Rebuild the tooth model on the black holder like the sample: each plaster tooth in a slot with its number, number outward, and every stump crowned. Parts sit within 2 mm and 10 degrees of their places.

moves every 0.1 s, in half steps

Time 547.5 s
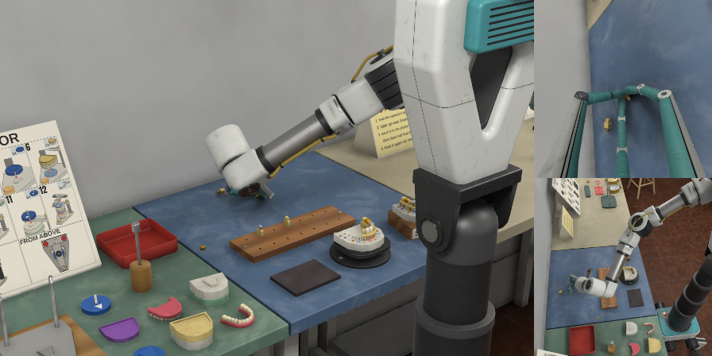C524 R493708698519567572483574435002t500498697i509503699m489503698e559618628

R500482497
R501480498
R501482498
hold
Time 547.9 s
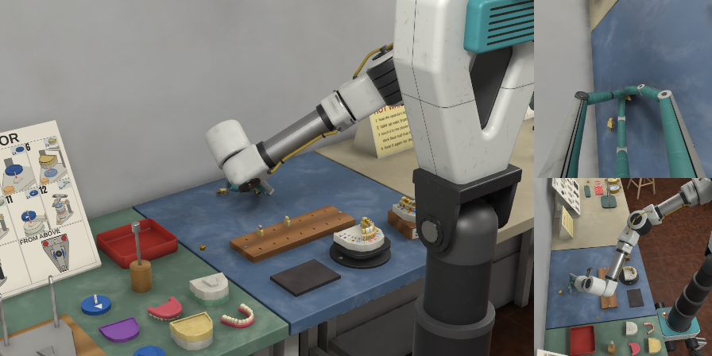C524 R493705699519567572483574435002t500499697i509503699m489503698e560617630

hold
hold
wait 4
R509486492490502507500
R522474484474504515500
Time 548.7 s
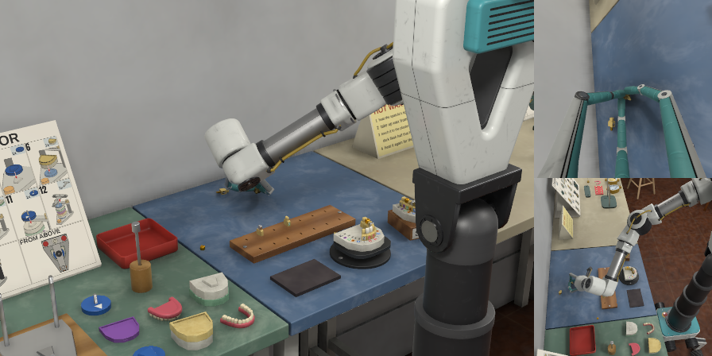C524 R493705698518568571483573434002t500499697i509503699m489503698e561616631

R541464475452506527500
R558462466435510537500e644458598
R568466459423512543500e661460588
R575470453415514544500
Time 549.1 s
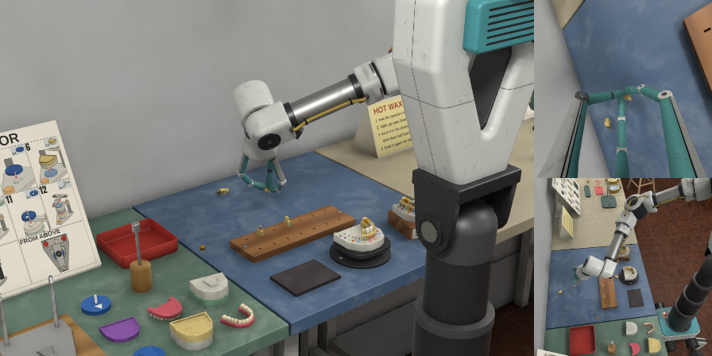C524 R500702692507589546468545417002t500499697i509503699m489503698e582610646

R577476450411516543500
R575480449409516542500
R577486447409516539500
R575490449407516538500
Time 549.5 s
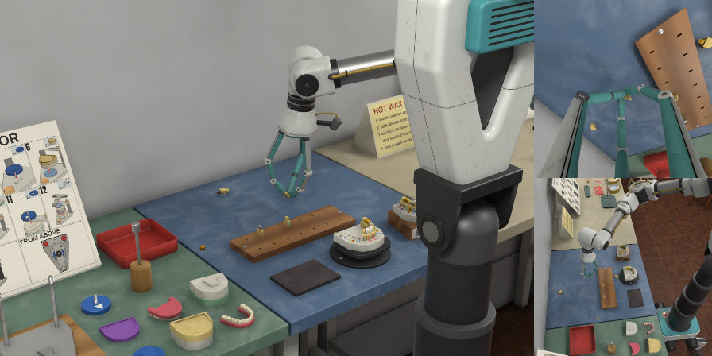C524 R511700681485599499455492411002t500499697i509504699m489502698e607607651

R573496452405516534500
R568502456407516531500
R553510462421512526500
R538518469440508520500
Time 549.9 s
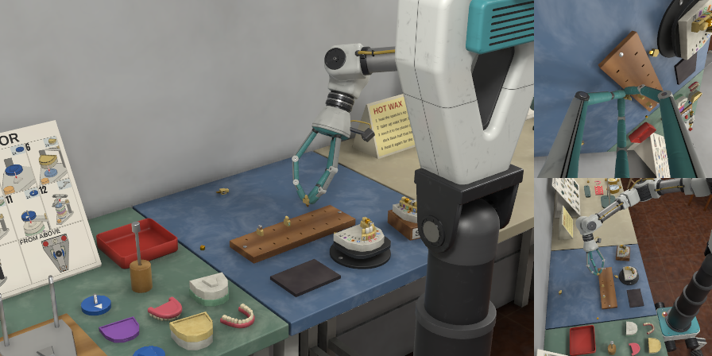C524 R522700671467582454454443432002t500499697i509504699m489502698e615610650

R521514478463504513500
hold
hold
hold
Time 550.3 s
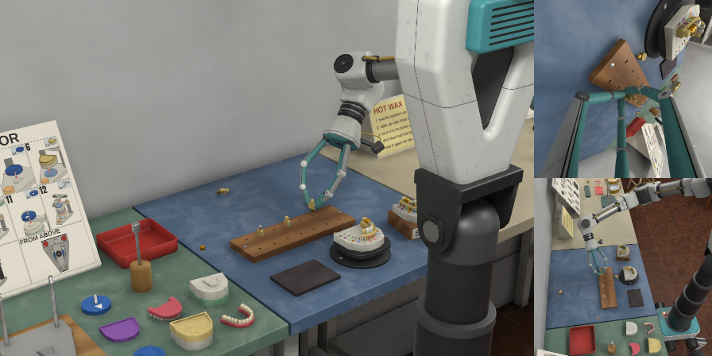C524 R524701668461572442457430443002t500499697i509504699m489502698e613613648

hold
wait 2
R500500497
R500502497501500498500
R500506497
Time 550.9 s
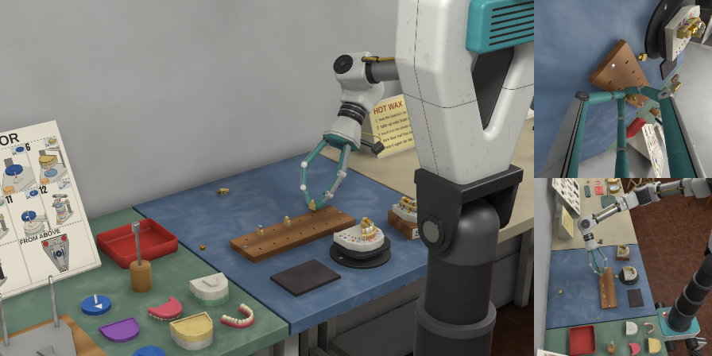C524 R524702668461572442456431443002t500499697i509504699m489502698e612613648

R500508497
R500508497
R501506496
R499504494
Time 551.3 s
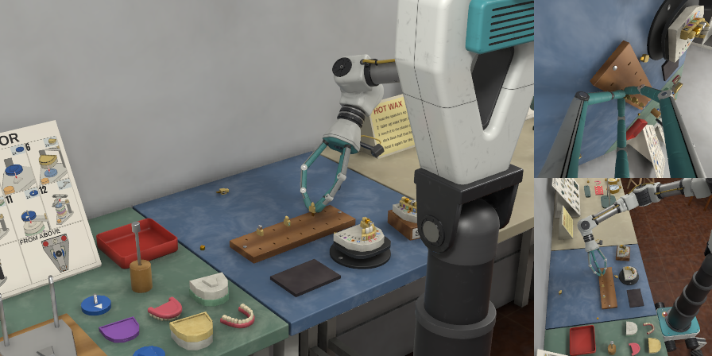C524 R524703668462572442456431443002t500499697i509504699m489502698e611614648

Rm511498497
R500500497
hold
hold
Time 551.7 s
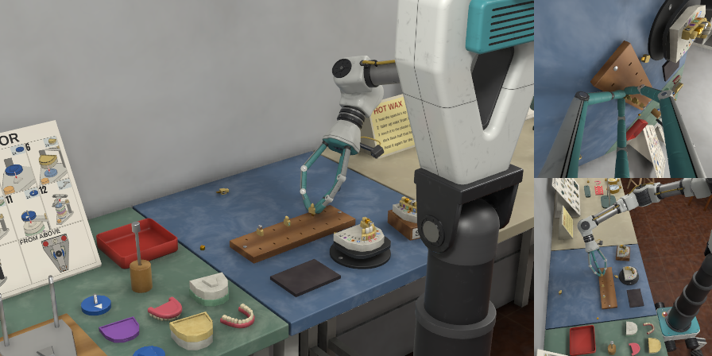C524 R524704667462572442456431443002t500499697i509504699m489502698e611614648

hold
hold
R500498497
hold
hold
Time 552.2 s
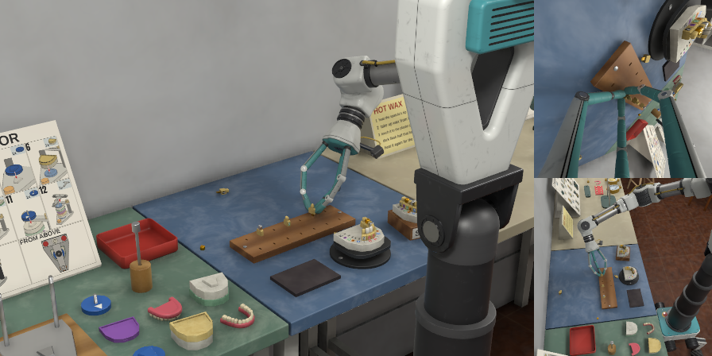C524 R524704668462572442456431443002t500499697i509504699m489502698e611614648

R501498496
hold
hold
hold
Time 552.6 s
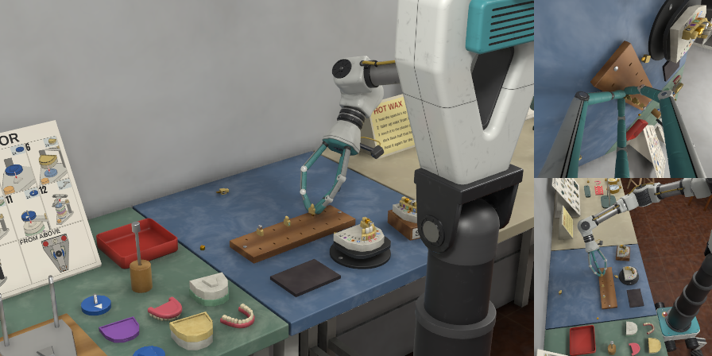C524 R524704667462572442456431443002t500499697i509504699m489502698e611614648

R500498497
R500500497
hold
R500500497
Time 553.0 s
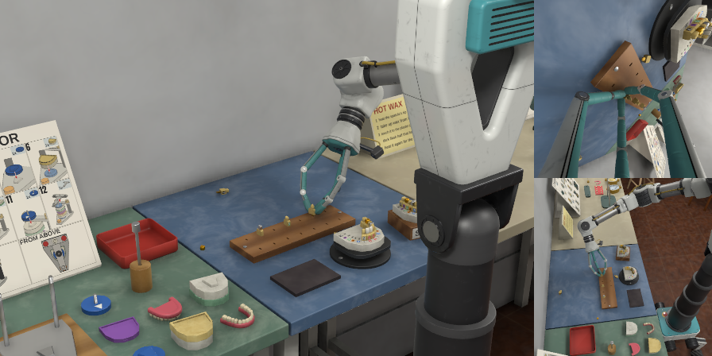C524 R524704667462572442456431443002t500499697i509504699m489502698e611615648

R501500496
R501500496
hold
hold
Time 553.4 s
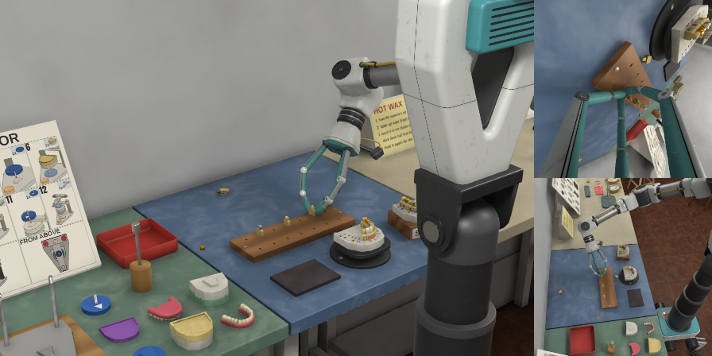C524 R524705667462572442456431443002t500499697i509504699m489502698e611615647

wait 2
R500498497t500501499i490496496m509499497
Rt500493501i497500499m503502499
Rt500484502i505505500m496506501
Rt500483502i508507500m494507501
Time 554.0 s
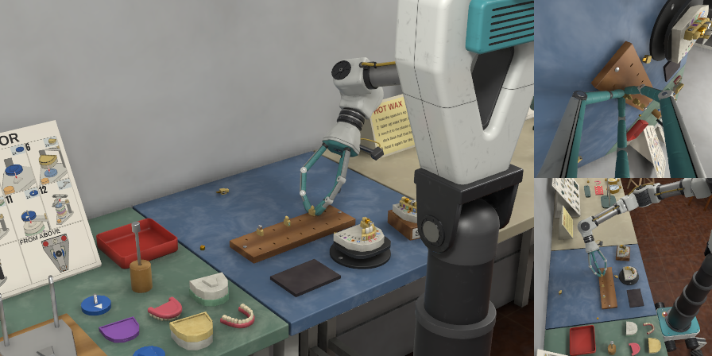C524 R524705667462572442456431443006t500495697i510505699m488505698e610615647

Rt500482503i508506501m493506502
Rt500482504i504502501m497503501
Rt500481504m499501500
R504506501t500480504
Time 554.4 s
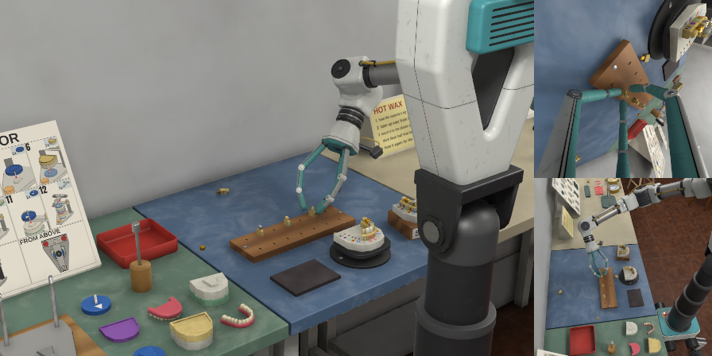C524 R523704667461572442457431443021t500489697i518510700m483510700e610615648

R504506501504502498500t500479505
R506504499506504495500t500478505
R504502498513506490500t500476505
R504500495519510482500t500475506e537482507
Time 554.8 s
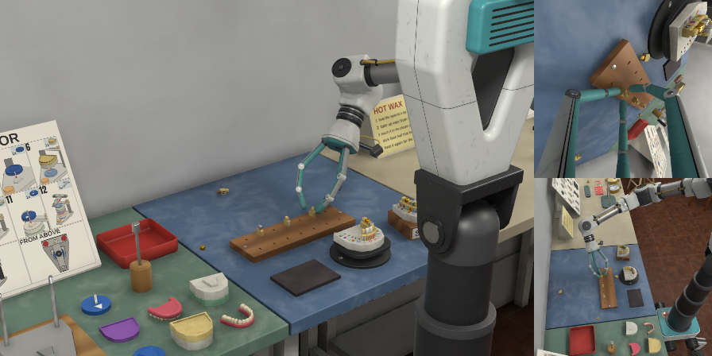C524 R523703667462574445454433441023t500487697i518510700m483510700e613614648

R502498491526514475500t500474506
R501496488534516468500t500474506
R499498484538518466500t500475505
R498498483539520464500
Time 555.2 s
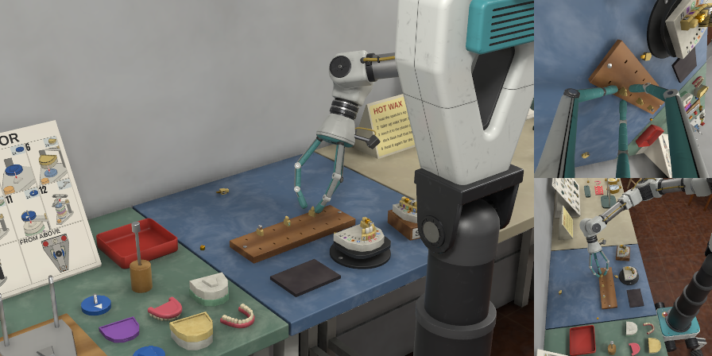C524 R523702667471588461440452436027t500480700i518510700m482510700e619609650

R498500483539520464500
R496504482540520463500
R495506484540520463500t500486502
R492508484540520463500t500490502
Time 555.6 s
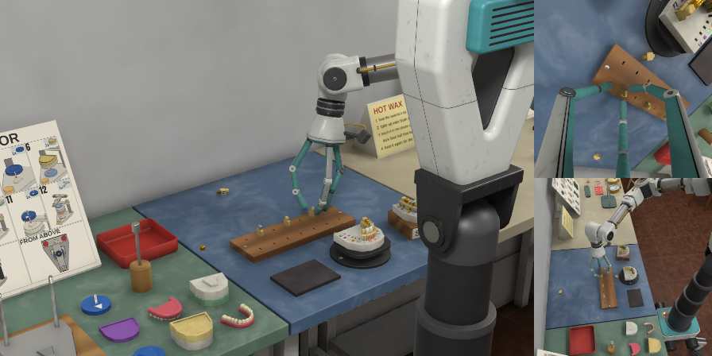C524 R524702666487598485426480436035t500469702i518510700m482510700e618608651

R492506487534518471500t500495501
Rt500498501
R501500496t500501500
R501498496504502498500t500508498
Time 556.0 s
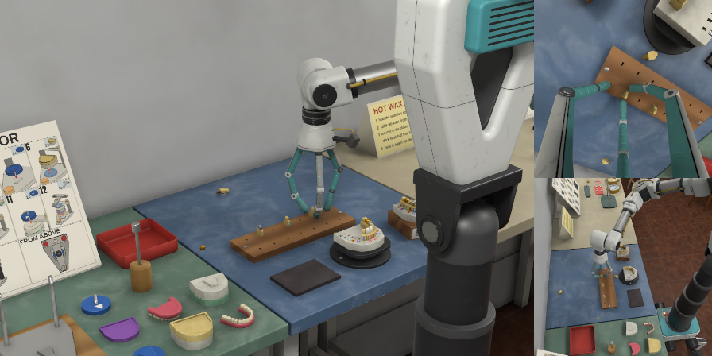C524 R524704666500600499420499440036t500467703i518510700m482510700e612609651

Rt500512497
Rt500510498
hold
hold
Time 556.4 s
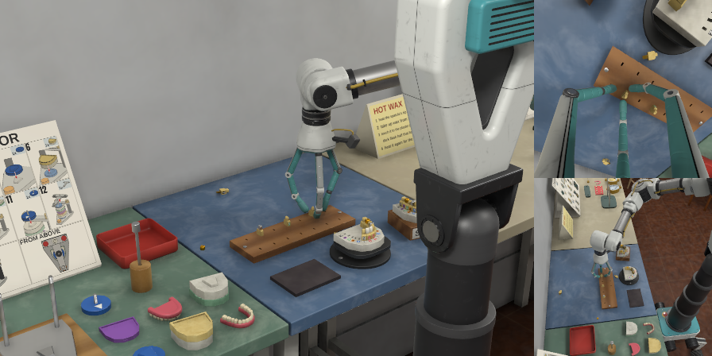C524 R524704666500600500420500440028t500479700i518510700m482510700e612609651

hold
R497500498t500503499i496498499m503498499
R497502498t500507498i491495497m508495497
Rt500505500i496498500m504498500
Rt500503501i498499501m502499501
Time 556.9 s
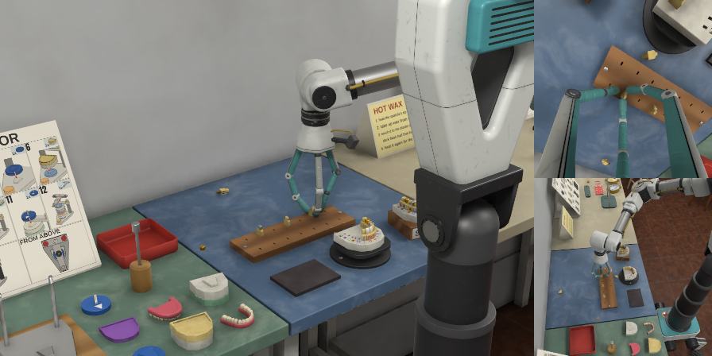C524 R523704666500600500420500440016t500485699i513507699m487507698e611609650

Rt500503501i502502501m497502501
Rt500505500
Rt500505500
Rt500505500
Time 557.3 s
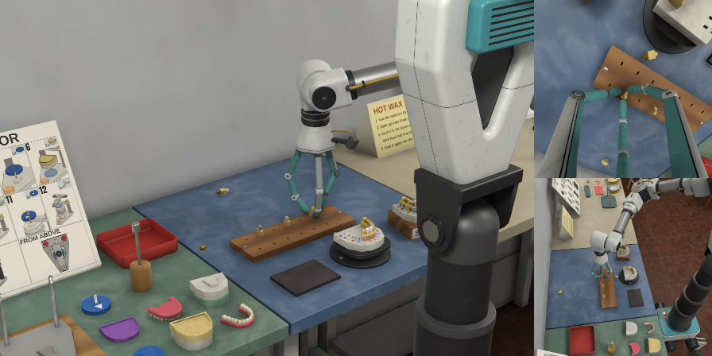C524 R523704666500600500420500440017t500491699i515509700m484509699e611609650

Rt500505500
Rt500505500
Rt500502499i496497499m504498499
Rt500506497i490494496m510494497
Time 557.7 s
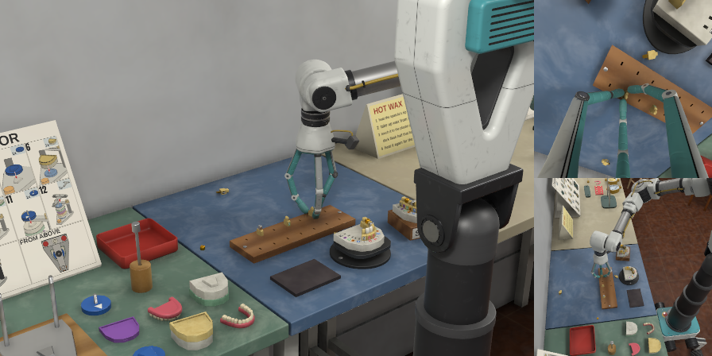C524 R523704666500600500420500440012t500496699i514508699m485509699e611609650

Rt500507497i488493496m511494497
Rt500505499i492496498m507496498
Rt500504499m507497498
hold
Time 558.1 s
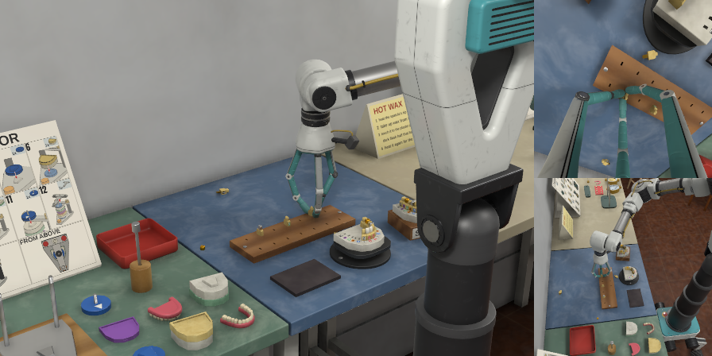C524 R523704666500600500420500440007t500498699i511506699m487507699e611609650

Rt500504498i492496497m508496497
hold
Ri491496497
Rt500505498
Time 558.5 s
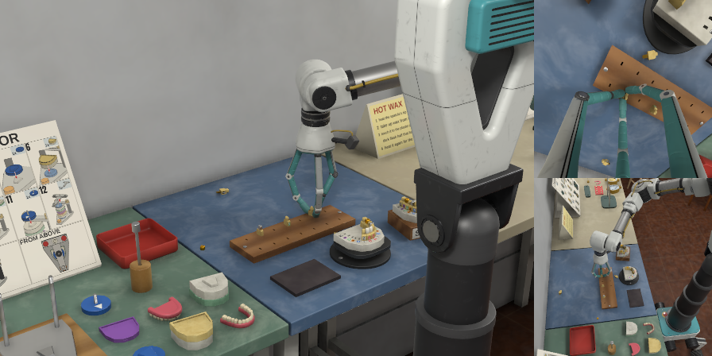C524 R523704666500600500420500440006t500498698i511505699m487507698e611609650

R500496497m509496497
R500492497
R500484497
R500476497
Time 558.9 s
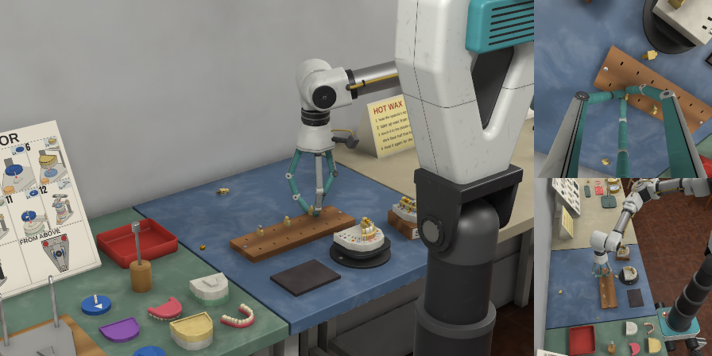C524 R523704666500600500420500440006t500498698i511505699m488507698e611609651

R502470494500490500500e506480509
R505466484498474499500
R511464468498450499500
R519464452500424497500i490497496
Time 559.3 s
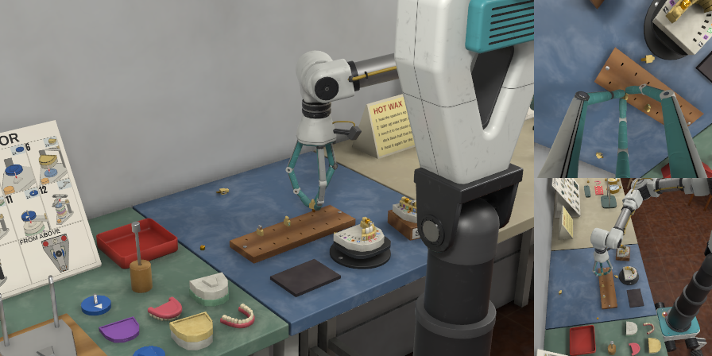C524 R524699664500600500428500431006t500498698i511505699m488507698e613606652

R527468440500406497500
R531472431498394496500
R531476428497390498500
R533478425495390496500
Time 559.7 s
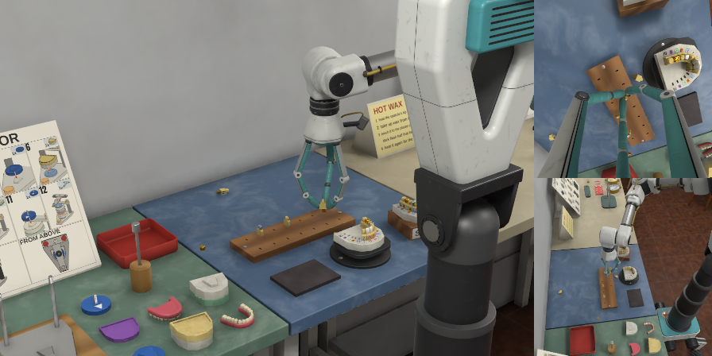C524 R529694654502600500476500403006t500498698i511506698m487507698e617602653

R532478424495390496500e520472510
R533478425495388496500e518472509
R532482424494388498500e514474508
R532482424494388498500e515476506
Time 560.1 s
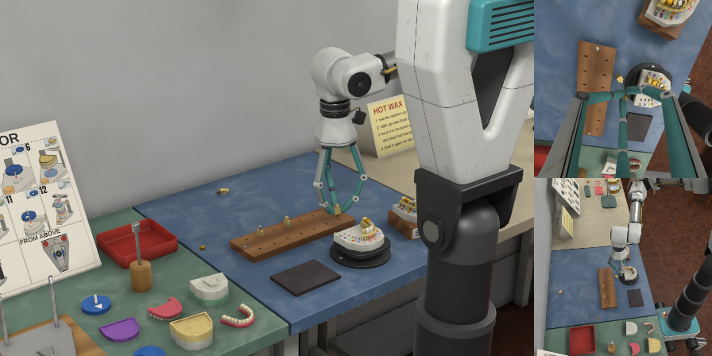C524 R534691642503600499539498408006t500498698i511506698m487507698e620598655

R532484427494390498500
R531486428494390498500
R528496436492400497500
R522506447494416498500
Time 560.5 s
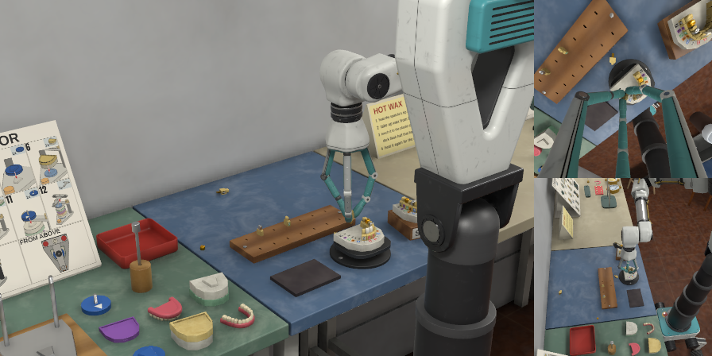C524 R539689631505600499585495448006t500498698i511506698m487507698e621595655

R515510464494440498500
hold
hold
R501500496500496500500
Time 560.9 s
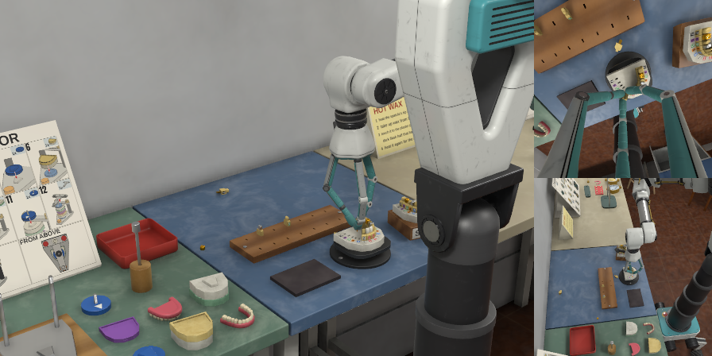C524 R541691626506600498596493472006t500498698i511506698m487507698e620595656

hold
hold
hold
hold
Rt500504499i490498498m510496497
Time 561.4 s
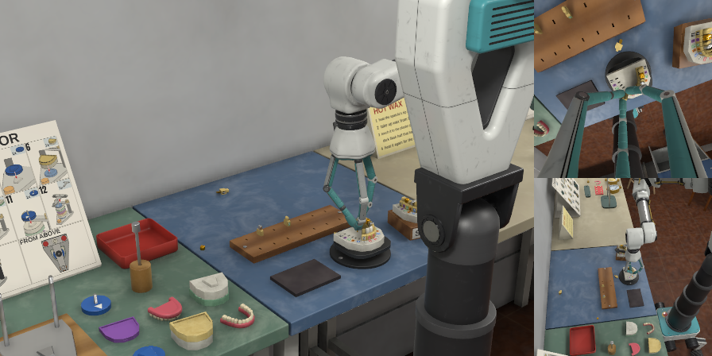C524 R541691626506600498596494472006t500498698i511506698m487507698e620595656

hold
R498498499
Ri490496496
hold
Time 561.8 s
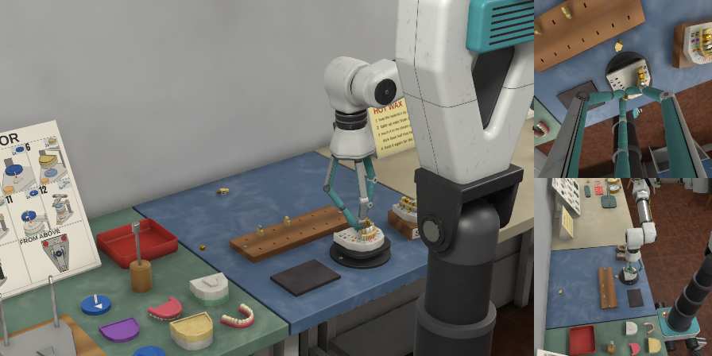C524 R541691626506600498596494472006t500498698i511507699m487507699e620595656

hold
R500508497m511497496
R502516497
R502520497498500499500
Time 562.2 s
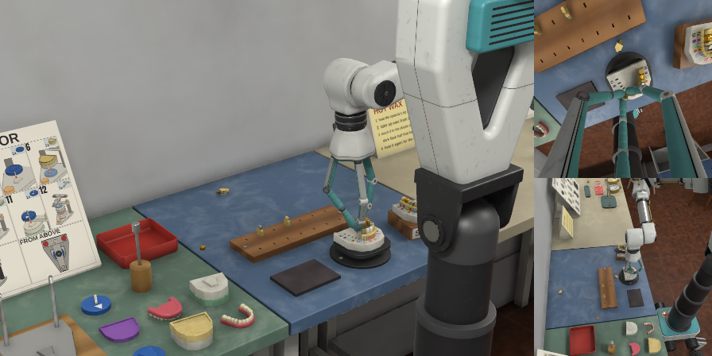C524 R541692626506600498596494472006t500498698i511506699m488507698e620595655

R502516497m510496497
R502510497
R505506496
R505504496i490497497
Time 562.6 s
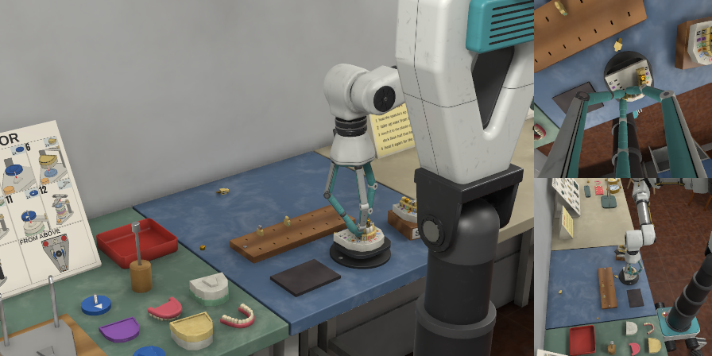C524 R542694626507600497596493472006t500498698i511506699m488507699e620596655

hold
R501502496
R500502497
hold
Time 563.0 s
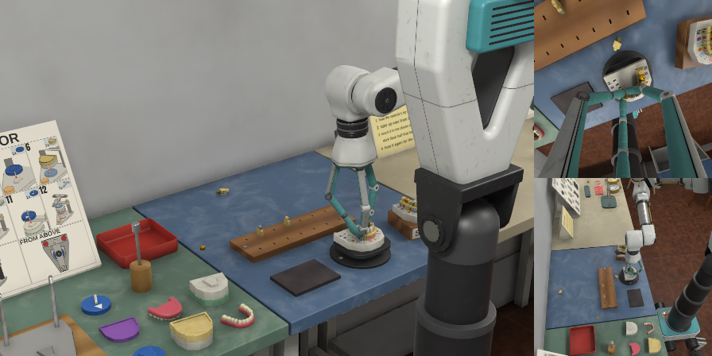C524 R542695626507600497596493472006t500498698i511506699m488507699e621597655

hold
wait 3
R500500497
R500502497
R500504497i489497496
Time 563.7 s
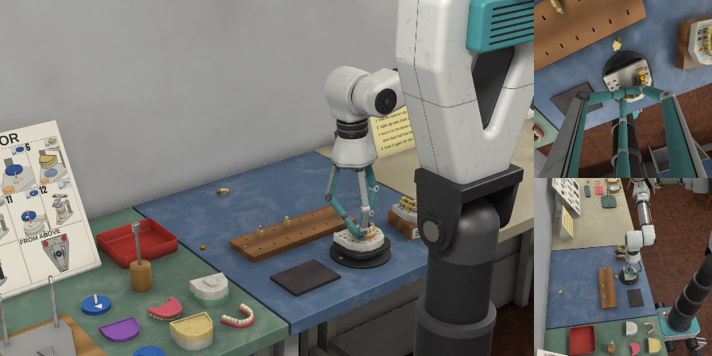C524 R542696626507600497596493472006t500498698i511506699m488507699e621597655

R500504497t500503499
R500504497
R500504497
R500504497m511496496
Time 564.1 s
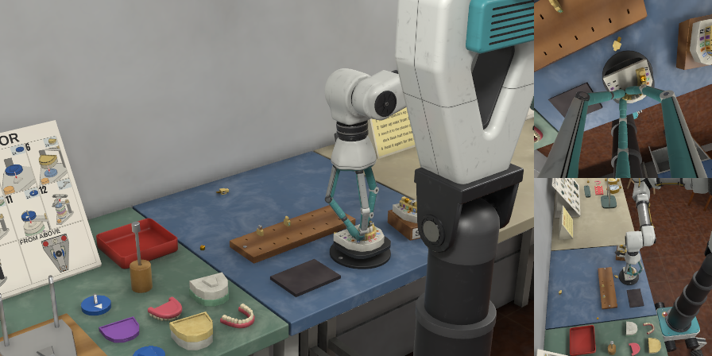C524 R542697626507600497596493472006t500498698i511506699m487507699e620597655

hold
hold
hold
Rt500502499i492498497m508497497
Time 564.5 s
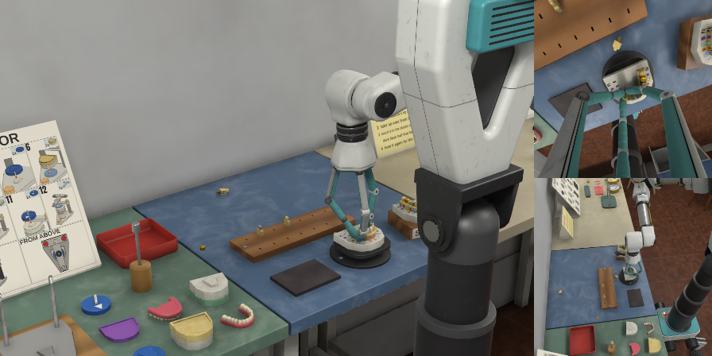C524 R542697626507600497596493472006t500498698i511506699m488507698e620598655

Rt500501499i497499499m503499499
Rt500499500i501500500m499500500
Rt500499500i501501500m499501500
Rt500498500i501501500m499501500
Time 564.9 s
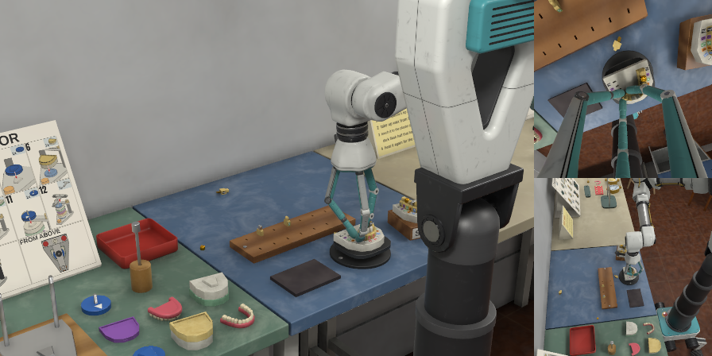C524 R542697626507600497596493472009t500497698i512507699m486508699e620598655

Rt500497500i502502500m498501500
Rt500492500i505503500m495503500
Rt500486501i507504501m493504501
Rt500487501m496503500
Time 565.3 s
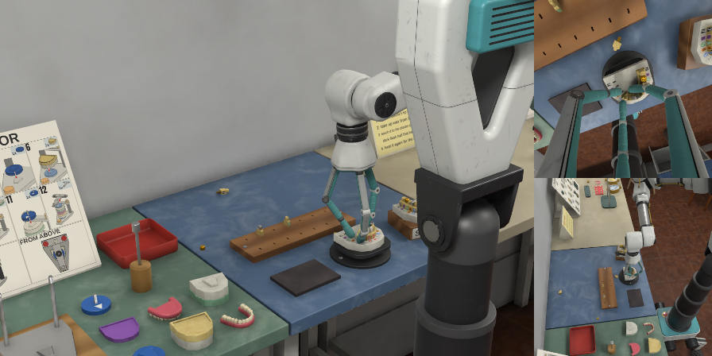C524 R542697626507600497596493472023t500488698i517510699m481511699e620598655

Rt500489501i502501500m499501500
Rt500492501i501501500m502499500
Rm503498501
Rt500495502
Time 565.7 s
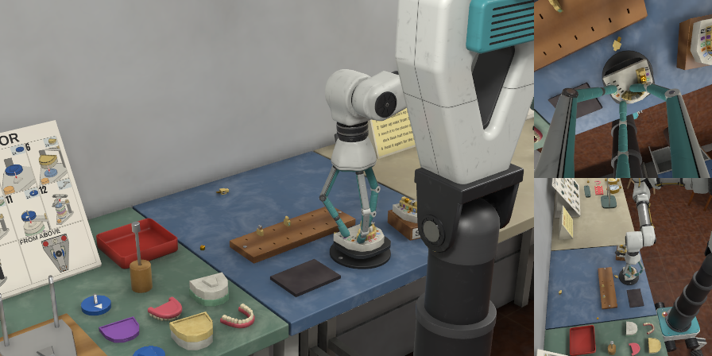C524 R542697626506600497596493472030t500480699i519511699m481511699e620598655

hold
hold
hold
hold
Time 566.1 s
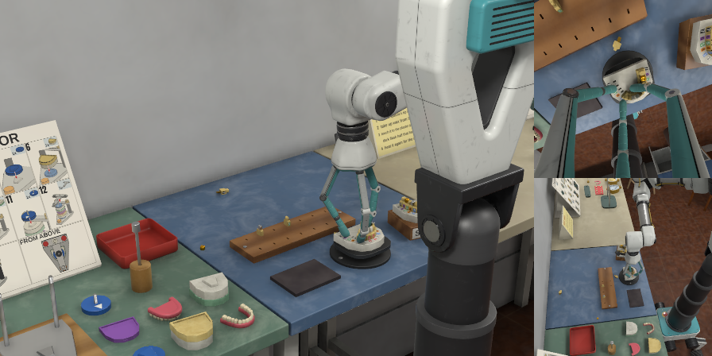C524 R542697626506600497596493472029t500480699i519511699m483510700e621598655

R498492499
R500482497t500496502
R498466496
R497454498500504500500t500503499i499499500
